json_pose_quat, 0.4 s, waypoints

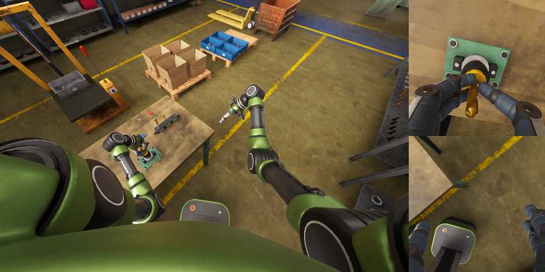R 665 -93 210, 12 5 -99, 38 -92 0, 126, tips 0 -75 146, 12 74 147, -12 74 147. L 404 440 124, 0 0 -100, 89 -46 0, 3, tips 0 10 143, 12 -10 145, -12 -10 144. Camera 103 12 918, 50 7 -86, 14 -99 0
{"right": {"position": [0.665, -0.093, 0.210], "rotation": [0.012, -0.979, -0.193, -0.064], "gripper": 0.126, "thumb": [0.000, -0.075, 0.146], "index": [0.012, 0.074, 0.147], "middle": [-0.012, 0.074, 0.147]}, "left": {"position": [0.404, 0.440, 0.124], "rotation": [0.001, 0.855, 0.518, -0.001], "gripper": 0.003, "thumb": [0.000, 0.010, 0.143], "index": [0.012, -0.010, 0.145], "middle": [-0.012, -0.010, 0.144]}}

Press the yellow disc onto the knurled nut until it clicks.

{"right": {"position": [0.662, -0.094, 0.211], "rotation": [0.012, -0.979, -0.192, -0.065]}, "left": {"position": [0.401, 0.440, 0.125], "rotation": [-0.005, 0.856, 0.518, -0.001], "gripper": 0.038, "thumb": [0.000, 0.028, 0.145], "index": [0.012, -0.027, 0.147], "middle": [-0.012, -0.027, 0.147]}}
